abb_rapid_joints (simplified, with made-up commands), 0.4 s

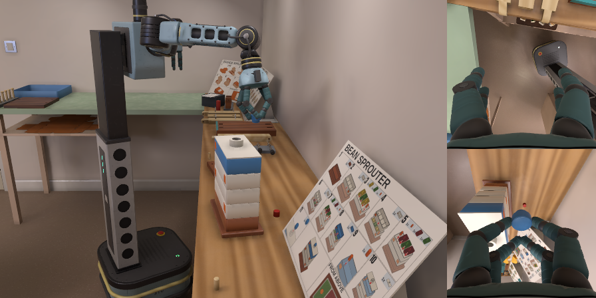R joints 74 125 -81 81 87 -76 -25, 143 -769 284, -1 -29 -96, 96 -28 7, 26, tips 19 -20 130, 19 21 131, -19 5 130, -19 -6 130. L joints 34 80 -19 133 94 -107 118, 342 308 302, 0 0 -100, -34 -94 0, 112, tips 19 66 131, 19 -66 131, -19 -66 131, -19 66 131. Torso joints 826. Base. Camera -477 -1650 543, 47 82 -32, 87 -49 1
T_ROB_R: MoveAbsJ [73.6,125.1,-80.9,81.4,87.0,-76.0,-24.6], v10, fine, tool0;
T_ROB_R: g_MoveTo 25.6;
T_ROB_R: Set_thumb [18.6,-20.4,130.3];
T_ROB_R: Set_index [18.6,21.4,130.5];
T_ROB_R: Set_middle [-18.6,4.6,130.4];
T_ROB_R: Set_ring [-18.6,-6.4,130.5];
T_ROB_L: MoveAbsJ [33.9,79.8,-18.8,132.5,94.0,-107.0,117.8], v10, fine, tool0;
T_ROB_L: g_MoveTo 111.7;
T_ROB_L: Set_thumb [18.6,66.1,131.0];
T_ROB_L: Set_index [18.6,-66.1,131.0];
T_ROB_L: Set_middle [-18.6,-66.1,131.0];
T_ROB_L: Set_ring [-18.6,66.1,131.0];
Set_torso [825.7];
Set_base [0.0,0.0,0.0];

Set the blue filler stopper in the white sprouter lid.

T_ROB_R: MoveAbsJ [72.9,123.7,-79.8,73.2,87.3,-76.9,-28.1], v100, fine, tool0;
T_ROB_R: g_MoveTo 10.6;
T_ROB_R: Set_thumb [18.6,-10.2,127.0];
T_ROB_R: Set_index [18.6,5.7,124.8];
T_ROB_R: Set_middle [-18.6,-10.0,122.3];
T_ROB_R: Set_ring [-18.6,8.4,122.8];
T_ROB_L: MoveAbsJ [33.9,79.8,-18.8,132.5,94.0,-107.1,117.8], v10, fine, tool0;
T_ROB_L: Set_index [18.6,-66.2,131.0];
T_ROB_L: Set_middle [-18.6,-66.2,131.0];
Set_base [-0.1,-0.2,0.0];
